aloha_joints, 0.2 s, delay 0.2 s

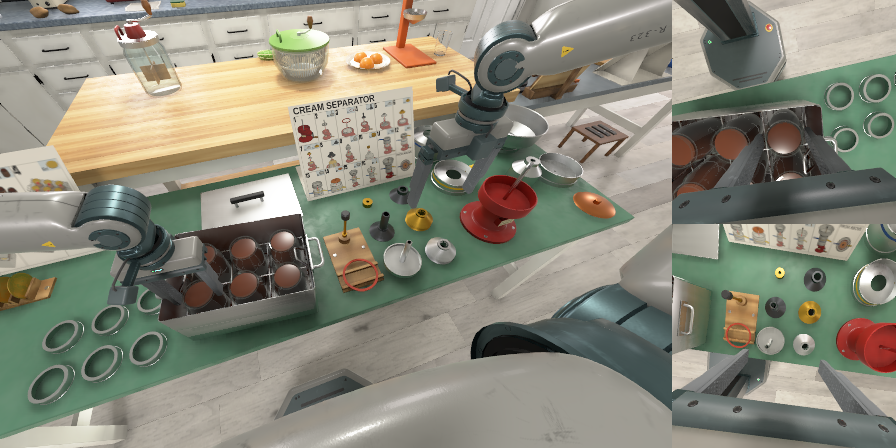R joints -26 124 21 133 -72 63 -127, 421 -363 260, 0 0 -100, 0 -100 0, 128. L joints 96 44 -111 135 -99 75 88, 426 189 127, 0 0 -100, 7 100 0, 74. Torso joints 695. Base. Camera 126 -25 653, 58 -19 -79, -32 -95 0
[1.683, 0.768, -1.929, 2.362, -1.721, 1.317, 1.532, 0.58, -0.458, 2.165, 0.372, 2.319, -1.262, 1.107, -2.222, 1.00, 0.695, 0.000, 0.000, 0.000]

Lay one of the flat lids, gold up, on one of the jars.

[1.845, 0.823, -1.915, 2.297, -1.541, 1.461, 1.161, 0.58, -0.458, 2.167, 0.373, 2.318, -1.260, 1.108, -2.222, 1.00, 0.695, 0.000, 0.000, 0.000]
